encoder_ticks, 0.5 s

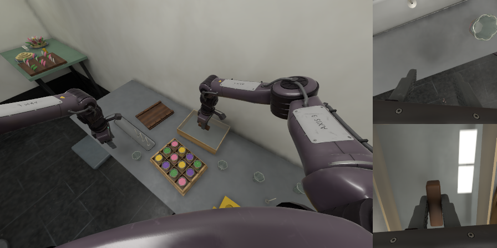R joints 86 23 -112 61 -67 7 83, 590 -189 946, 1 0 -100, -74 67 -1, 20. L joints 98 42 -126 78 -60 12 -124, 545 311 969, 0 0 -100, -95 -31 0, 58. Torso joints 868. Base. Head -9 52. Camera 134 -11 1572, 61 -9 -79, -15 -99 0
3022,2311,775,2744,1289,2127,2991,20,3159,2524,612,2938,1364,2181,636,58,868,0,0,2048,1948,2635

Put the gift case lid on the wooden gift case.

3112,2342,789,2957,1237,2115,3179,8,3161,2525,612,2939,1362,2182,635,58,867,0,0,2048,1949,2635
